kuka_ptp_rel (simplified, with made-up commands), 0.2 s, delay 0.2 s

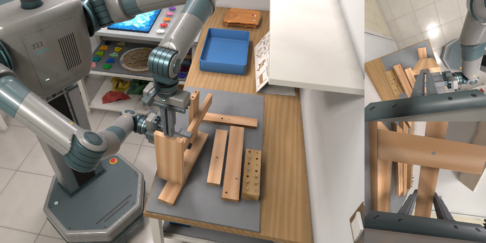R joints 69 -9 -128 101 -24 -104 -153, 556 196 949, 95 32 0, 0 0 100, 50. L joints 114 24 -112 105 -72 74 4, 572 86 1095, 1 0 -100, -94 -34 -1, 6. Torso joints 771. Base. Camera 1070 -376 1818, -49 51 -71, 73 68 -1

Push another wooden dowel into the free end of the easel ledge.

R: PTP_REL {A1 0.00, A2 -0.03, A3 -0.01, A4 0.03, A5 -0.01, A6 -0.06, A7 -0.03}
R: GRIP(39.5)
L: PTP_REL {A1 0.13, A2 0.03, A3 0.06, A4 0.06, A5 0.11, A6 0.12, A7 0.03}
L: GRIP(21.1)
